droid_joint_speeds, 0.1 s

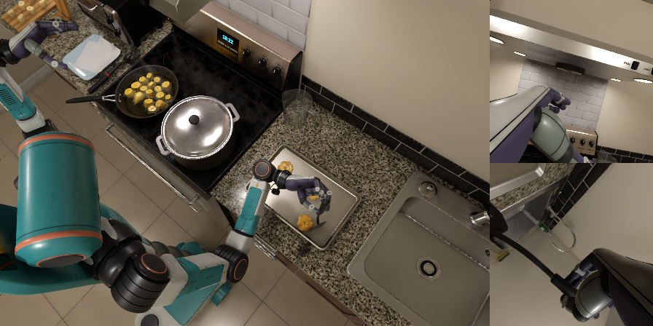R joints 22 14 -20 88 -80 -96 -19, 480 -397 1160, -45 -88 15, 89 -45 4, 16, tips 14 32 121, 22 61 123, 6 64 122, -8 29 64, -17 31 57. L joints 13 54 62 126 97 -86 54, 320 382 1501, 50 -76 -43, -86 -34 -39, 93, tips 15 10 122, 21 -103 119, 4 -105 123, -13 -106 119, -28 -102 98. Torso joints 594. Camera 183 -440 2108, 26 32 -91, 64 -76 -8

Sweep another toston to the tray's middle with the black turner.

[0.19, -0.17, -0.02, -0.30, -0.15, -0.20, 0.01, 0.99, 0.000, 0.000, 0.000, 0.007, 0.015, -0.001, 0.000, 0.000, 0.000, 0.000, 0.000, 0.000, 0.000, 0.000, 0.000, 0.00, 0.00, 0.00, 0.02, 0.00, 0.00, 0.02, 0.00, 0.000, 0.000, 0.000, 0.000, 0.000, 0.000, 0.000, 0.000, 0.000, 0.000, 0.000, 0.000, 0.000, 0.000, 0.000, 0.000]
